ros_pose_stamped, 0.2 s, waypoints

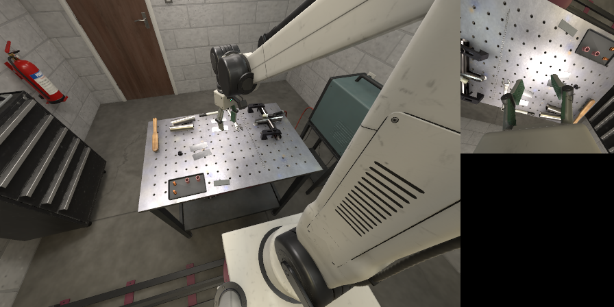R 537 80 224, -1 -1 -100, -52 86 0, 59. Camera 52 183 671, 58 -14 -80, -23 -97 0
pose: {position: {x: 0.5370, y: 0.0795, z: 0.2237}, orientation: {x: 0.268, y: -0.963, z: 0.002, w: 0.004}}
gripper: {position: 0.0591}

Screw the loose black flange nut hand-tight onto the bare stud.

pose: {position: {x: 0.5571, y: 0.1488, z: 0.2067}, orientation: {x: 0.283, y: -0.959, z: -0.002, w: 0.002}}
gripper: {position: 0.0564}
